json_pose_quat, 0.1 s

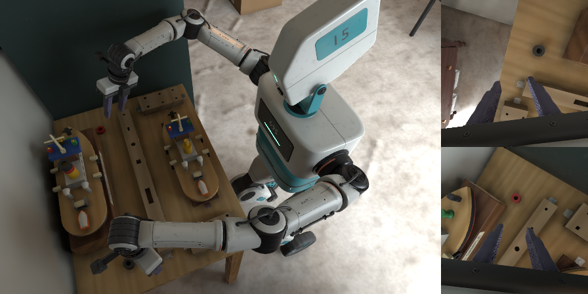R 592 -358 167, 34 -10 -93, -86 -43 -27, 48. L 623 190 137, -1 0 -100, 39 -92 0, 56. Base. Camera 518 437 1011, -22 -50 -84, -92 40 0
{"right": {"position": [0.592, -0.358, 0.167], "rotation": [0.052, -0.827, 0.533, -0.173], "gripper": 0.048}, "left": {"position": [0.623, 0.190, 0.137], "rotation": [0.001, 0.980, 0.199, -0.003], "gripper": 0.056}, "base": [0.000, 0.000, 0.000]}

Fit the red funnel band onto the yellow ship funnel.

{"right": {"position": [0.609, -0.372, 0.157], "rotation": [0.042, -0.864, 0.464, -0.191]}}
